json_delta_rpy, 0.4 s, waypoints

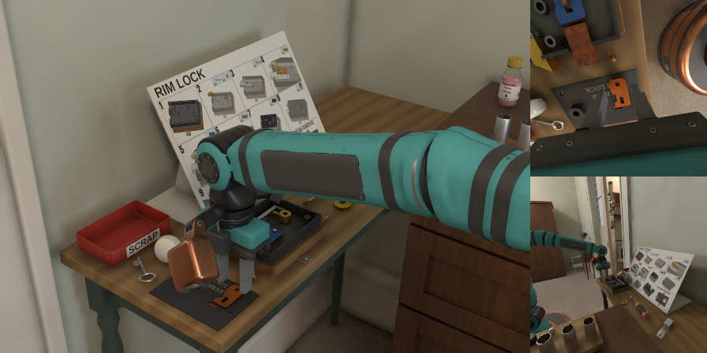R 611 196 34, 0 0 -100, -87 -49 0, 38. Base. Camera -200 497 725, 79 -35 -50, -40 -92 1

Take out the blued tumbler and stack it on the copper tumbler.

{"arm": {"position": {"x": 32.0, "y": -39.3, "z": 41.6}}, "base": {"forward": 0.0, "left": -0.2, "turn_left": 0.0}}
